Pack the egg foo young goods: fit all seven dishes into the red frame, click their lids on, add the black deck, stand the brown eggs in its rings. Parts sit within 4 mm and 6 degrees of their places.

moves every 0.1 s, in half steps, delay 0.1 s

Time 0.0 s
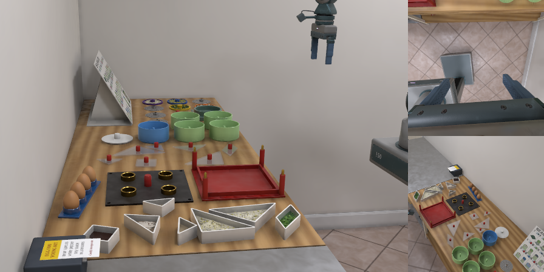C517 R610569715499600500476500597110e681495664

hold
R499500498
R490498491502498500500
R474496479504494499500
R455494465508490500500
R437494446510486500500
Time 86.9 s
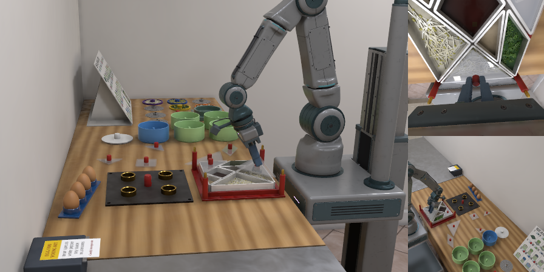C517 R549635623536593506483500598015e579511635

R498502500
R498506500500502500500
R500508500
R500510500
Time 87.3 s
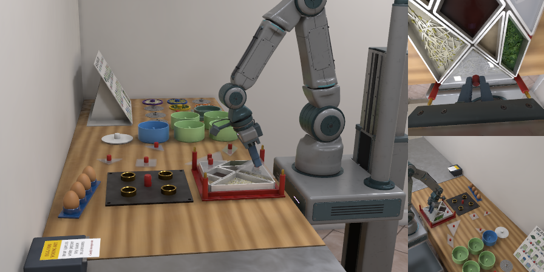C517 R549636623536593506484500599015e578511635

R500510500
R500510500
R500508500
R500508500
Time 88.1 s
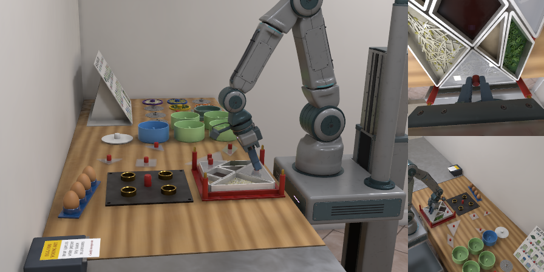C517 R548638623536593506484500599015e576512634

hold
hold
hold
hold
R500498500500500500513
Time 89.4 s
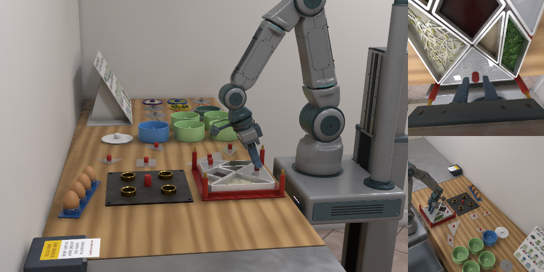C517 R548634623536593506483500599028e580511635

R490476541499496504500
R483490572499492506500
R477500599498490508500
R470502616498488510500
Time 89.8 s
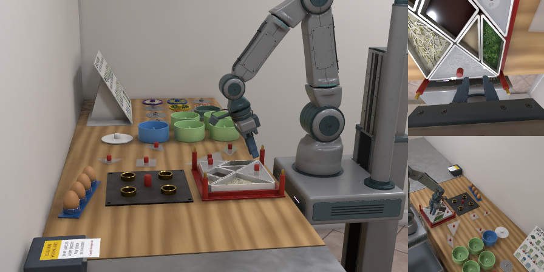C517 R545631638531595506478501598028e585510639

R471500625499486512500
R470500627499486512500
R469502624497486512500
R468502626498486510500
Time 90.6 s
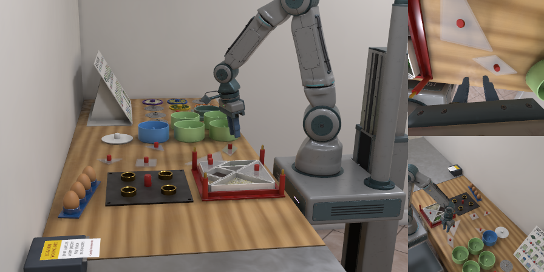C517 R532633691514599506459500591028e574513650

R484544560501492504500
R491536529501496504500
R498522510
hold
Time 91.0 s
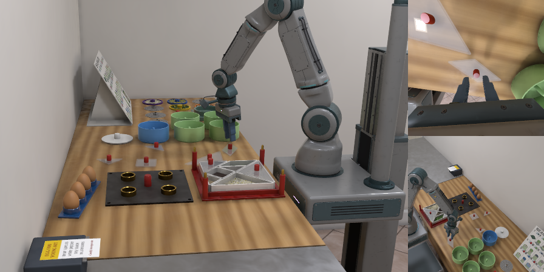C517 R530641700512599506456500590028e565516656

R498502500
hold
hold
hold
R500508500
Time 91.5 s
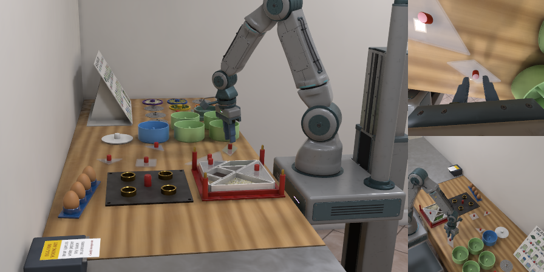C517 R530641700511599507456499590028e565516656

R500516500
R500524500
R500526500
R502522500500500498500
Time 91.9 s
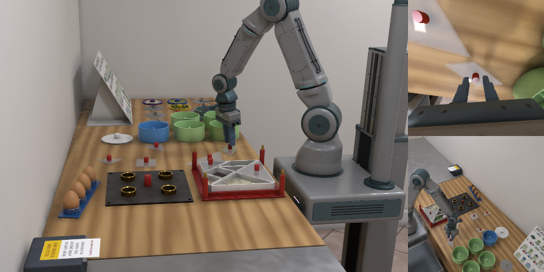C517 R530646700512599506456499590028e562518657

R502514500
R500508500
R500502500500500500472
hold
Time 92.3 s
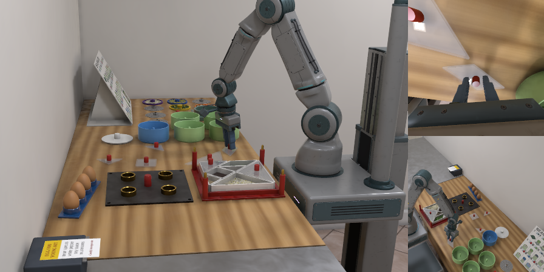C517 R530648700512599507456499590026e560519658

hold
R500500500
R500498500
R500490500
R500476498
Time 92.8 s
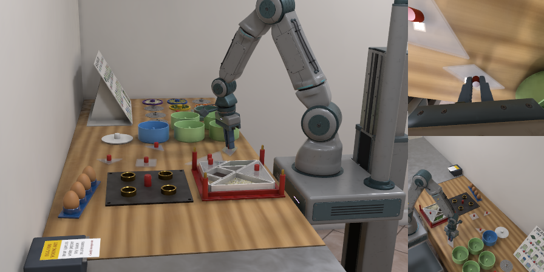C517 R530647700512599507456499590014e560519658

R500450490500506500500
R502426476500514500500
R505416444500528500500
R507420411500544500500
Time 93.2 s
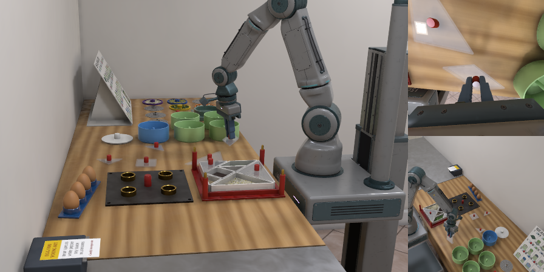C517 R531632693512599506467499594014e573513651

R508444387498556500500
R511470377498564500500
R510488373498566500500
R510496371498566500500
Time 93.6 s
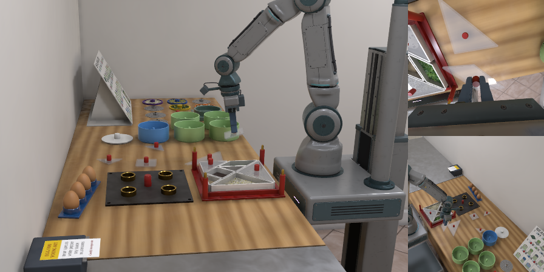C517 R532624671513599500506499600014e585510645

R509500375498564500500
R507502384498560500500
R507506411498546500500
R504512441498530500500
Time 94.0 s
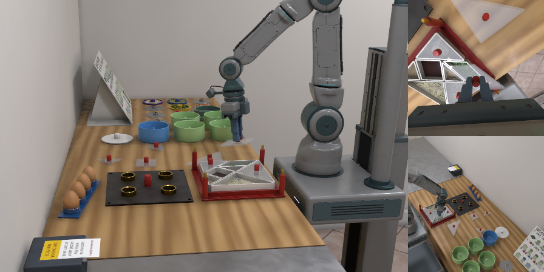C517 R534624644511599494552500586014e594509642

R501534469498516501500
R500552490
R500548498500502500500
R500532500
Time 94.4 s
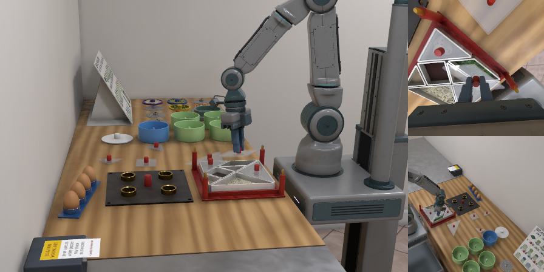C517 R534633640511599492558500582014e587509641

R502516500
hold
hold
hold
R498500500
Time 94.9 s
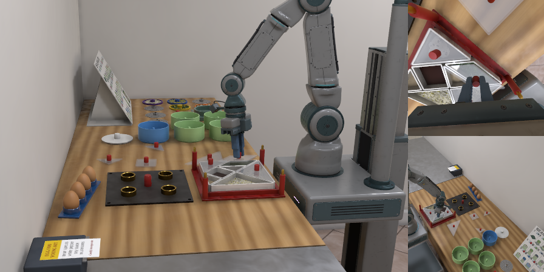C517 R535635640510599492558500582014e585510641

R498504500
R500506498
R500508498
R500510500
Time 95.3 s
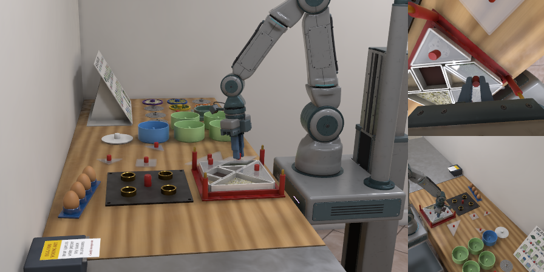C517 R535636639510599492558500582014e584510641

R500510502
R500510500
R500510500
R500510500
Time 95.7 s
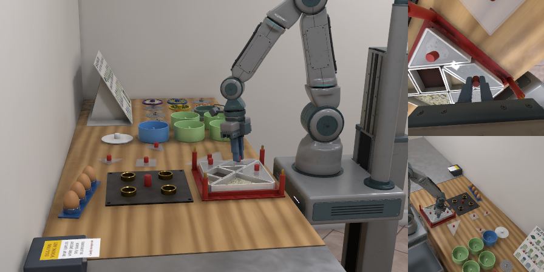C517 R534639639511599492558500582014e581510640

R500510500
R500514500
R500500500
hold
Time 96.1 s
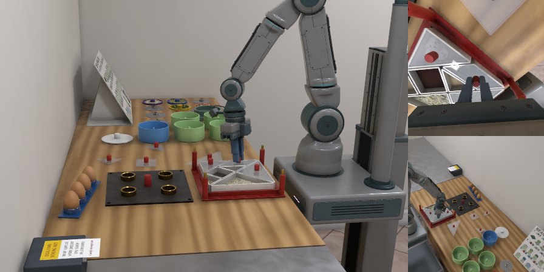C517 R534639640511599492558501582014e581510640

hold
hold
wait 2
R500500500500500500514
hold
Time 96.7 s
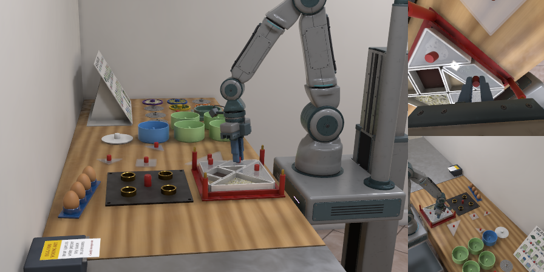C517 R534639640511599492558501582028e581510640

hold
R500492500
R500478500
R495468505
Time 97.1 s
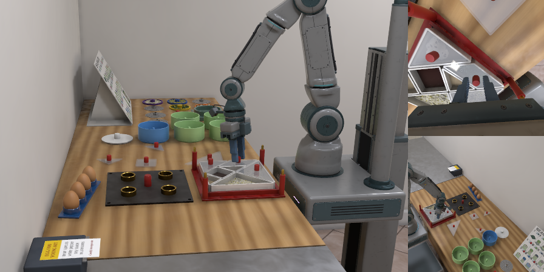C517 R534637639510599492558501582028e583510641

R487468511
R464478529501498502500
R439492549
R418500567503498503500
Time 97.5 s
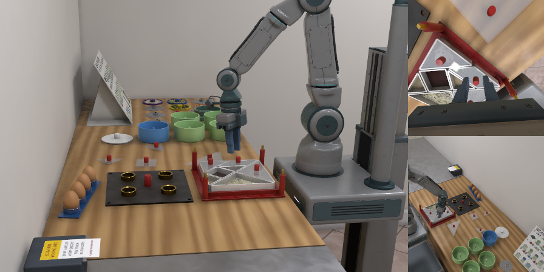C517 R527632646509599493557501582028e582510641

R404502578503496505500
R401500581503496505500
R398500583503496505500
R398500583505496505500
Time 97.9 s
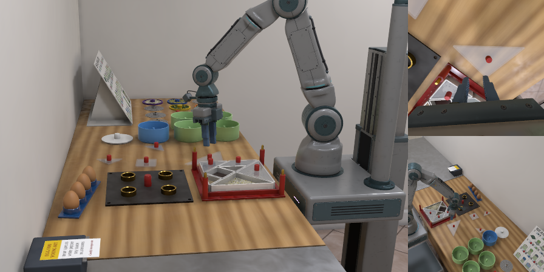C517 R506632663507600495555501584028e564515645

R398500583504496507500
R398500583503496507500
R398502585503498505500
R398502583505498505500
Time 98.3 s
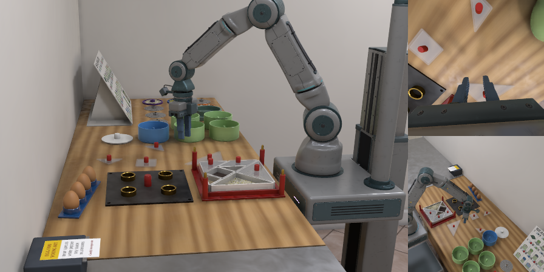C517 R484632681504600497552500585028e548525652

R399502581504496507500
R414518570503496507500
R431540558503498505500
R455546535
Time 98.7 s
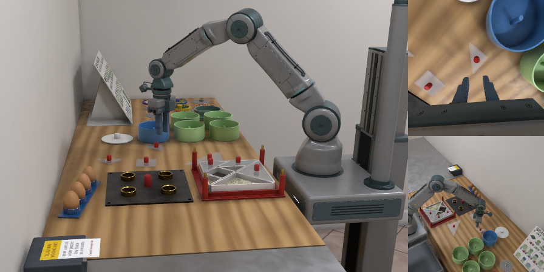C517 R467635696501600499551500586028e537534658

R478538515
R493520504
R498508500
hold
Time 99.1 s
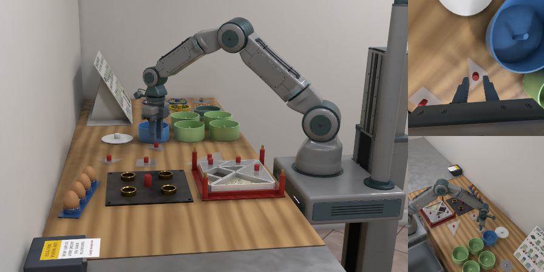C517 R462641699500600500551500586028e530542662

hold
R500506500500498502500
R500514500
R500522500
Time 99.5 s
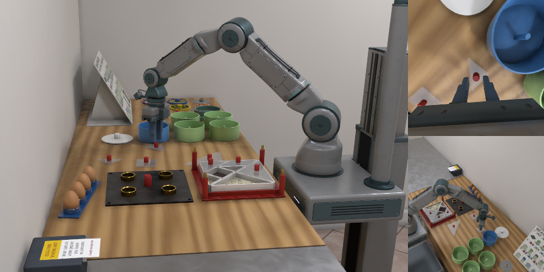C517 R462643699499600500550501587028e530542662

R500524500
R500520500
R500514500
hold
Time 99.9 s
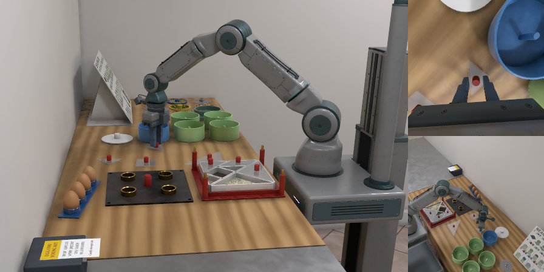C517 R462647699499600500550501587028e529544663

R500502500500500500472
hold
hold
hold
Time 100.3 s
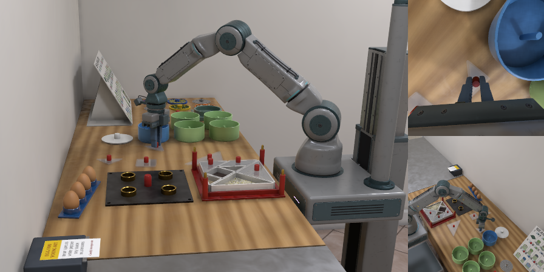C517 R462648699499600500550501587015e529544663

R500498500
R500492500
R500482498
R504462491500502500500
R513440478500506500500
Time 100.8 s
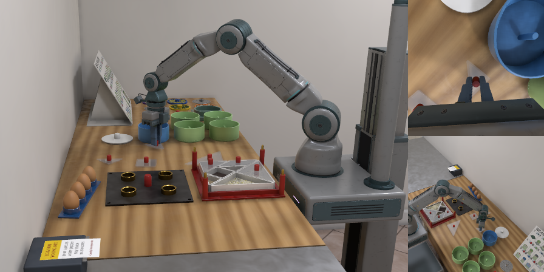C517 R462643698499600500550501586015e530542662

R528426451500512500500
R540422427500520500500
R549430407500524498500
R555444398500528498500
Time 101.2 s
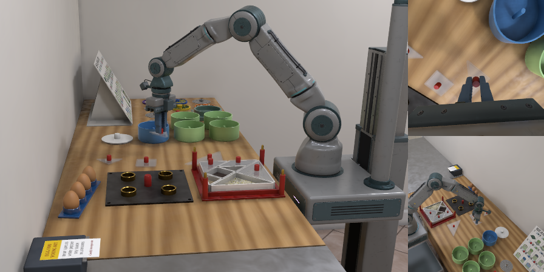C517 R470627684498600500561501579015e542528651

R558466394500528498500
R558486393498528500500
R558496394498528500500
R558500394499528498500
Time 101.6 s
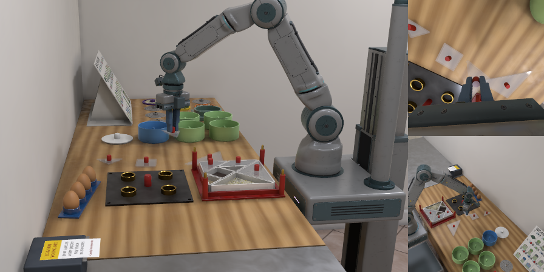C517 R483623661498600500577501564015e556519640

R558500394499528498500
R556500394500528500500
R558500394500528500500
R558500394498530500500
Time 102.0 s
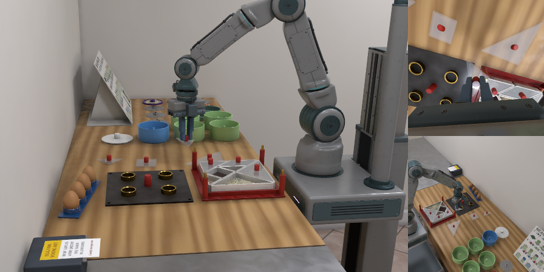C517 R495623637498600500589501546015e568514634

R556500394498530500500
R555500396500528498500
R554508402500526498500
R548520411498524500500
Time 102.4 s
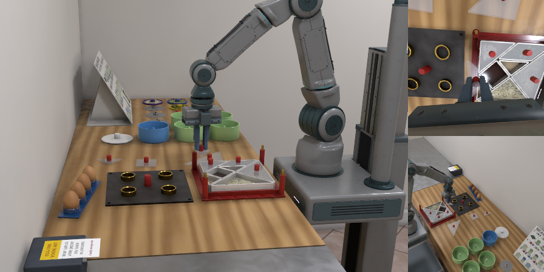C517 R507624614499600500596501526015e576512630

R536540433498518500500
R522556458500512500500
R511550480
R503532495
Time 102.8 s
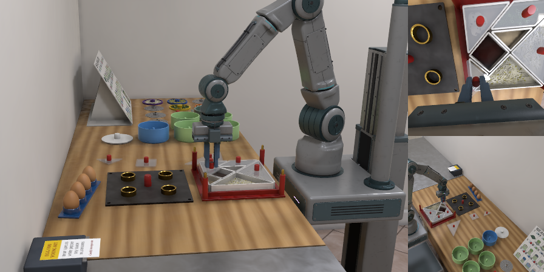C517 R513634604499600500599501517015e573514625

hold
R500504502
R500500500
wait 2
R500500500504500501500
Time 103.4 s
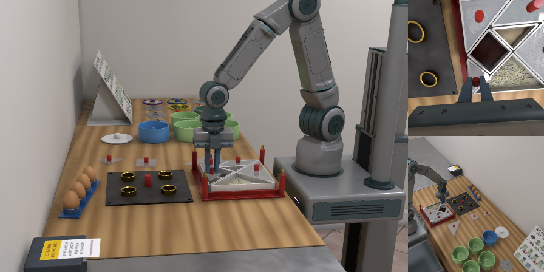C517 R513636604499600500599501517015e572514624

R500500500508500502500
R500504498
R500508500
R500510500
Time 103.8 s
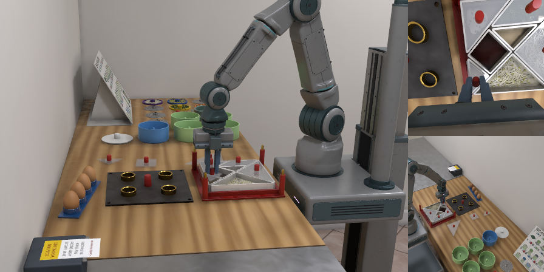C517 R513636604498600503599501517015e572515623

R500510500
R500510500
R500510500
R500510500
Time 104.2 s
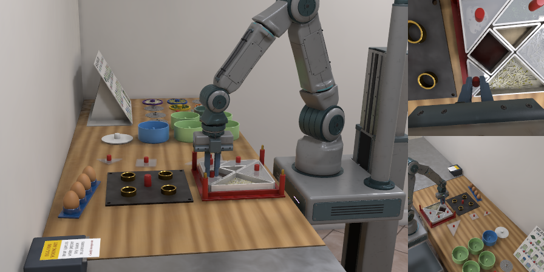C517 R513638604498600503599501517015e570515622

R500510500
R500514500
R500518500502500499500
hold
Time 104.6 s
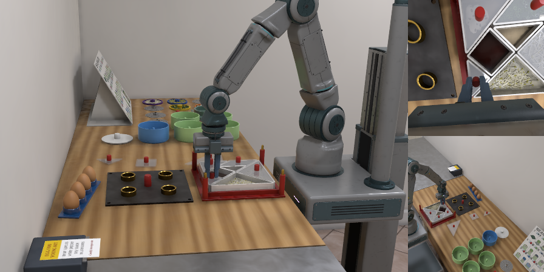C517 R513639604498600503599501517015e569515621

R500500500500500500500
hold
hold
hold
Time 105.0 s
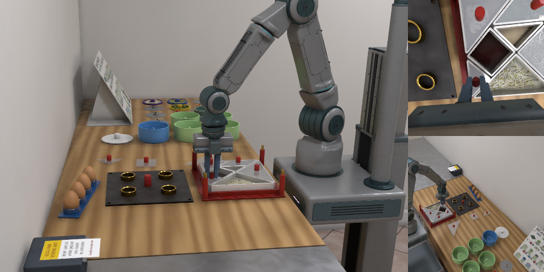C517 R513639604498600503599501517015e570515622

hold
hold
R500500500502500500514
hold
hold
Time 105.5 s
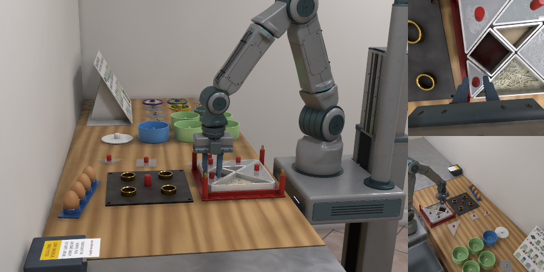C517 R513639604498600504599501517029e570515621

hold
R500494500
R500482500
R498472501
R492468508
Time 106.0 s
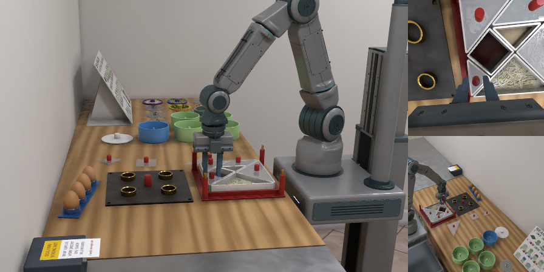C517 R513636604498600504599501517029e572514623

R476472523498502500500
R454486545
R433498564499504498500
R418502579
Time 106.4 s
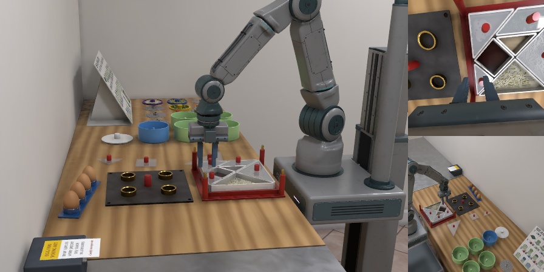C517 R506632611499600503599501516029e569515625

R411500588498504500500
R411500590498504501500
R409500588498506501500
R409500588
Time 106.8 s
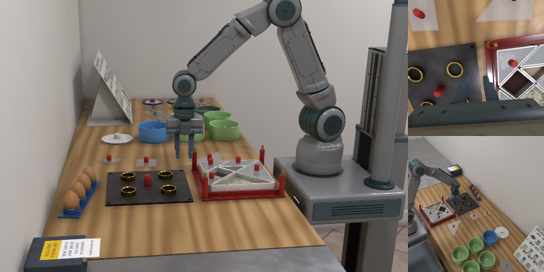C517 R487632630499600502599500513029e555521628

R411500590500504500500
R411502588498504501500
R417514581498504501500
R431534568500504500500
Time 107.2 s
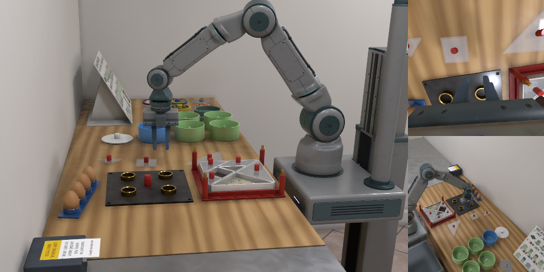C517 R467632649499600500600501509029e540530635

R450546548
R474540525500502502500
R489524510
R498510501
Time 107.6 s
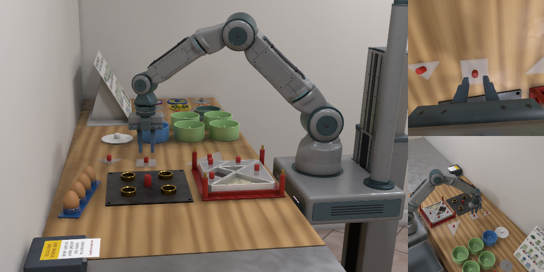C517 R458641658500600500600500507029e531537638

hold
hold
hold
R501506502
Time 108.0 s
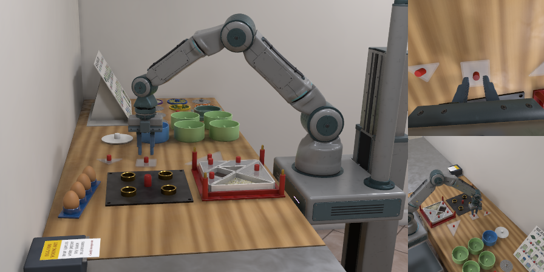C517 R458641658499600500600501507029e531537638

R501516502
R500524500
R500526500
R500520500
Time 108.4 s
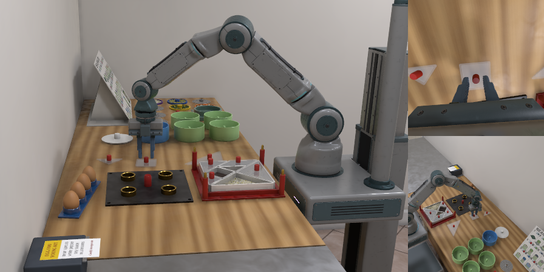C517 R458646658499600500600501507029e529539638

R500512500
hold
R500502500500498500472
hold
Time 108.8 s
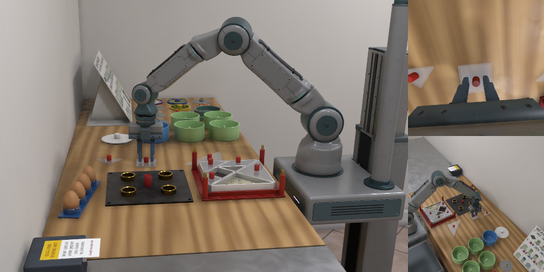C517 R458648658499600500600501507029e529540639

hold
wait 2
R500492500
R502480499
R512454493500496500500
